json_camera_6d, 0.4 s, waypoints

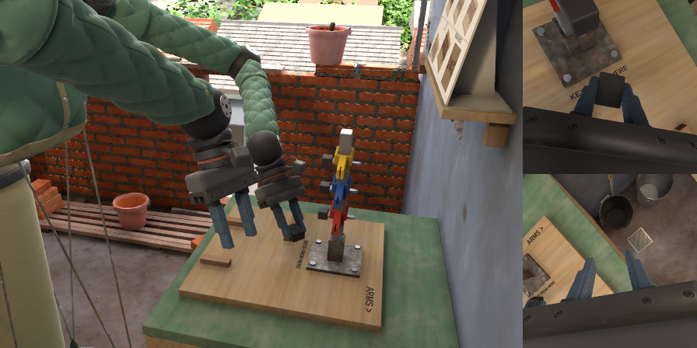R -38 101 765, 26 95 15, -69 30 -66, 42. L 77 133 1088, 33 94 -11, -82 23 -52, 33. Camera 652, 1 -91 -42
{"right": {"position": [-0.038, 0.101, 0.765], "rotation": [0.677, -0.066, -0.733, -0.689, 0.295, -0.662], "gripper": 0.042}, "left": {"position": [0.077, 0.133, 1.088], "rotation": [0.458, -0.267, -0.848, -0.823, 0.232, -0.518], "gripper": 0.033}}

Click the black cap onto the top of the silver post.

{"right": {"position": [-0.038, 0.101, 0.765], "rotation": [0.677, -0.066, -0.733, -0.688, 0.296, -0.662], "gripper": 0.042}, "left": {"position": [0.064, -0.010, 1.018], "rotation": [0.145, -0.220, -0.965, -0.985, 0.057, -0.161], "gripper": 0.023}}
